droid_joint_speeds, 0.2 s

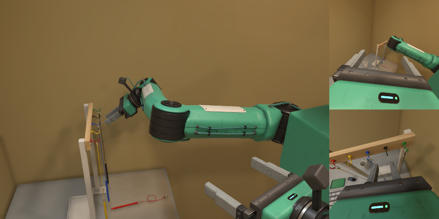R joints 102 -1 97 106 136 83 -97, 569 -663 1301, 79 -21 -58, -26 -97 0, 34. L joints 58 29 -16 129 -93 65 7, 466 65 1541, 28 -96 -7, -96 -28 -1, 110. Torso joints 843. Camera 731 417 1895, -31 -83 -46, -94 35 0

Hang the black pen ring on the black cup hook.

[0.01, 0.36, -0.01, -0.39, -0.03, -0.31, 0.21, 0.70, 0.00, 0.01, 0.01, 0.00, 0.01, 0.00, 0.00, 0.00, -0.002]
